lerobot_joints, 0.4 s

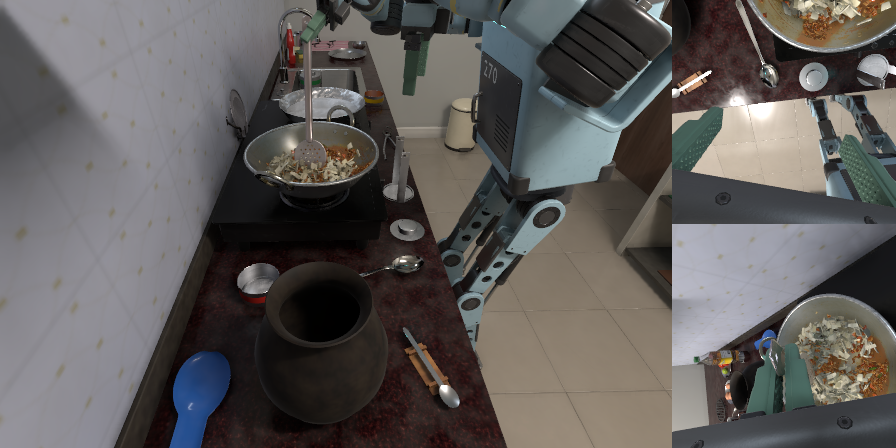R joints 96 20 -61 93 -116 71 -95, 567 21 1261, 58 53 -61, -1 -75 -66, 5. L joints 123 54 -82 113 -66 109 -136, 361 257 1241, 0 1 -100, -35 -93 -1, 108. Torso joints 510. Base. Camera 520 945 1453, -1 -78 -62, -100 2 -1
{"right_j1.pos": 96.0, "right_j2.pos": 19.7, "right_j3.pos": -61.2, "right_j4.pos": 93.1, "right_j5.pos": -116.3, "right_j6.pos": 71.2, "right_j7.pos": -95.5, "right_grip.pos": 4, "left_j1.pos": 122.6, "left_j2.pos": 53.9, "left_j3.pos": -82.3, "left_j4.pos": 113.4, "left_j5.pos": -66.0, "left_j6.pos": 108.6, "left_j7.pos": -136.4, "left_grip.pos": 98, "t1.pos": 510.0, "forward.pos": 0.0, "left.pos": 0.0, "turn_left.pos": 0.0}

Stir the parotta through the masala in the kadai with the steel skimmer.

{"right_j1.pos": 95.9, "right_j2.pos": 19.8, "right_j3.pos": -61.2, "right_j4.pos": 93.2, "right_j5.pos": -116.3, "right_j6.pos": 71.1, "right_j7.pos": -95.4, "right_grip.pos": 0, "left_j1.pos": 122.6, "left_j2.pos": 53.9, "left_j3.pos": -82.3, "left_j4.pos": 113.5, "left_j5.pos": -66.0, "left_j6.pos": 108.6, "left_j7.pos": -136.4, "left_grip.pos": 98, "t1.pos": 510.0, "forward.pos": -0.1, "left.pos": -0.2, "turn_left.pos": 0.0}
